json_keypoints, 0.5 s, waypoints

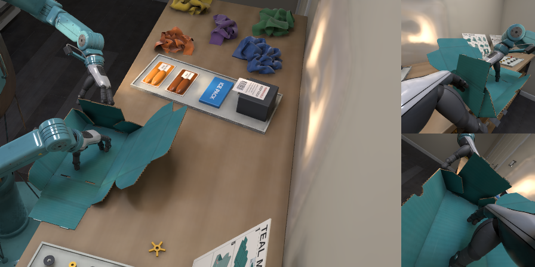R 452 -30 876, -4 2 -100, 44 90 0, 87, tips 15 -3 125, 21 98 126, 3 101 124. L 391 134 924, -17 -64 -75, -93 36 -9, 90, tips 15 5 124, 20 -100 125, 4 -99 125. Base. Camera 905 -796 1883, -11 69 -72, 97 22 7
{"right": {"points": [456.0, -32.0, 996.0, 428.1, -77.9, 876.0, 475.3, 18.6, 876.2], "thumb": [14.8, -3.1, 124.7], "index": [20.7, 97.6, 125.7], "middle": [2.8, 101.2, 123.6]}, "left": {"points": [411.6, 210.4, 1013.4, 339.7, 153.1, 918.7, 441.9, 114.1, 928.3], "thumb": [15.1, 5.4, 124.2], "index": [20.3, -99.5, 124.8], "middle": [3.9, -99.3, 125.1]}, "base": [0.0, 0.0, 0.000]}

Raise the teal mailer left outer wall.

{"right": {"points": [454.9, -30.7, 988.7, 424.7, -78.7, 870.4, 471.5, 16.6, 867.4], "thumb": [14.8, -3.3, 124.7], "index": [20.7, 96.7, 125.7], "middle": [4.0, 97.8, 125.1]}, "left": {"points": [414.8, 195.7, 1008.9, 341.2, 143.0, 912.9, 441.9, 100.0, 922.2], "thumb": [15.2, 5.3, 124.3], "index": [21.3, -100.5, 124.9], "middle": [4.3, -98.6, 125.2]}, "base": [0.3, 0.0, 0.000]}
